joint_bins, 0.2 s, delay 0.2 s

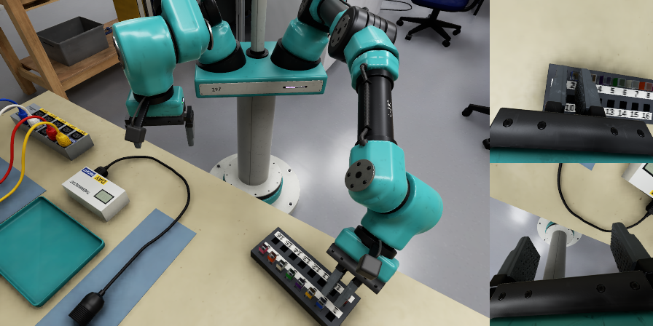R joints -7 33 99 -25 54 23, 636 -256 993, 0 0 -100, 0 -100 0, 94. L joints -9 75 33 16 44 -55, 925 42 884, 44 -54 -71, -77 -64 1, 15. Camera 1111 -128 1412, -68 5 -73, 7 100 1

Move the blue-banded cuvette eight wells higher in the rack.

128 128 128 128 128 128 255 128 129 127 128 128 128 40
